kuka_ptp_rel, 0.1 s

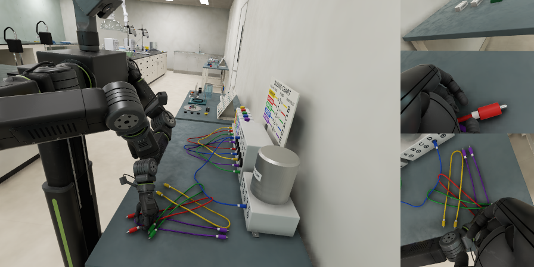R joints 98 98 -92 130 -56 73 -90, 328 -247 367, -25 92 -32, 42 -19 -89, 11, tips 15 23 90, 14 56 92, 5 37 62, -8 34 55, -18 33 50. L joints 41 0 -100 85 -161 42 -113, 280 -227 15, -26 -25 -93, -69 72 0, 10, tips 14 -23 91, 15 -55 92, 5 -37 63, -8 -34 57, -18 -33 50. Torso joints 871. Base. Camera 472 -749 628, -2 91 -41, 99 6 9

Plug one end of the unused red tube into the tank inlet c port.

R: GRIP(11.2)
L: PTP_REL {A1 0.83, A2 0.94, A3 0.21, A4 0.60, A5 1.58, A6 -0.95, A7 -0.44}
L: GRIP(10.4)
